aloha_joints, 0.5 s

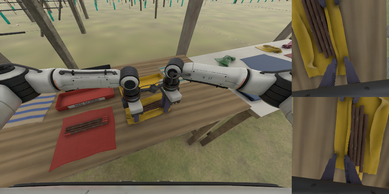R joints 82 29 -90 95 -97 87 -43, 465 -106 15, 0 0 -100, 94 33 0, 23. L joints 85 23 -94 104 84 -85 11, 405 53 16, 0 0 -100, -94 -33 0, 23. Torso joints 358. Base. Head 0 49. Camera 148 0 474, 66 0 -75, 0 -100 0
[1.475, 0.409, -1.645, 1.819, 1.459, -1.483, 0.188, 0.18, 1.436, 0.502, -1.578, 1.663, -1.693, 1.511, -0.747, 0.18, 0.358, 0.000, 0.000, 0.000, 0.000, 0.851]

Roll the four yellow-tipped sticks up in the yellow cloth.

[1.475, 0.409, -1.645, 1.819, 1.460, -1.483, 0.188, 0.15, 1.436, 0.502, -1.578, 1.662, -1.694, 1.510, -0.747, 0.15, 0.358, 0.000, 0.000, 0.000, 0.002, 0.851]
